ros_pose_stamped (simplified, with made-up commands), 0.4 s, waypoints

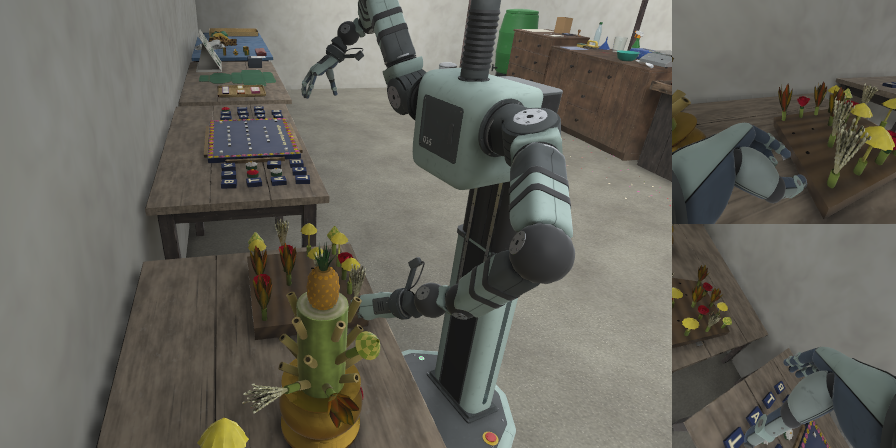R 182 -546 1159, 0 0 -100, 100 0 0, 81, tips 13 -10 103, 18 89 104, 3 90 105, -11 90 102. L 343 80 824, -19 -75 -63, -97 23 2, 17, tips 13 -19 104, 13 -60 105, 5 -37 62, -8 -34 55. Base. Camera 803 849 1513, -39 -79 -47, -90 43 3
right_pose: {position: {x: 0.1823, y: -0.5459, z: 1.1586}, orientation: {x: -0.707, y: -0.707, z: 0.001, w: 0.001}}
right_gripper: {position: 0.0806}
right_thumb: {thumb_x: 0.0125, thumb_y: -0.0103, thumb_z: 0.1033}
right_index: {index_x: 0.0178, index_y: 0.0890, index_z: 0.1043}
right_middle: {middle_x: 0.0033, middle_y: 0.0896, middle_z: 0.1053}
right_ring: {ring_x: -0.0106, ring_y: 0.0899, ring_z: 0.1022}
left_pose: {position: {x: 0.3426, y: 0.0799, z: 0.8237}, orientation: {x: 0.564, y: -0.706, z: 0.260, w: 0.339}}
left_gripper: {position: 0.0167}
left_thumb: {thumb_x: 0.0127, thumb_y: -0.0189, thumb_z: 0.1042}
left_index: {index_x: 0.0131, index_y: -0.0599, index_z: 0.1054}
left_middle: {middle_x: 0.0052, middle_y: -0.0366, middle_z: 0.0624}
left_ring: {ring_x: -0.0082, ring_y: -0.0338, ring_z: 0.0551}
base: {forward: 0.0000, left: 0.0000, turn_left: 0.000}

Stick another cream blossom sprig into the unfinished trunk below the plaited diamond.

right_pose: {position: {x: 0.1819, y: -0.5466, z: 1.1583}, orientation: {x: -0.707, y: -0.707, z: 0.000, w: 0.001}}
left_pose: {position: {x: 0.3276, y: 0.0153, z: 0.7828}, orientation: {x: 0.540, y: -0.758, z: 0.214, w: 0.296}}
left_gripper: {position: 0.0171}
left_thumb: {thumb_x: 0.0132, thumb_y: -0.0195, thumb_z: 0.1042}
left_index: {index_x: 0.0130, index_y: -0.0597, index_z: 0.1054}
left_middle: {middle_x: 0.0056, middle_y: -0.0362, middle_z: 0.0619}
left_ring: {ring_x: -0.0082, ring_y: -0.0342, ring_z: 0.0555}
